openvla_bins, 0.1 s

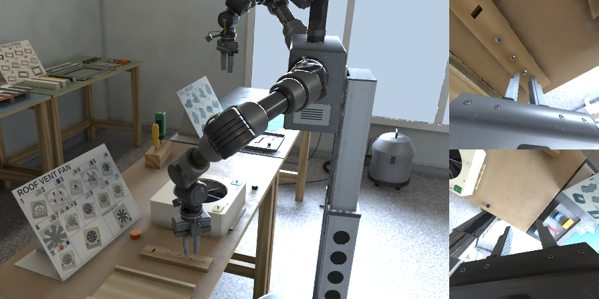R 9 -351 1990, -3 93 38, -48 -34 81, 48. L -103 314 1421, -3 93 37, 93 -12 36, 20. Base. Camera 878, 3 -93 -38

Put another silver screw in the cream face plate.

128 128 128 128 128 128 111 128 132 129 129 128 129 46 128 128 128
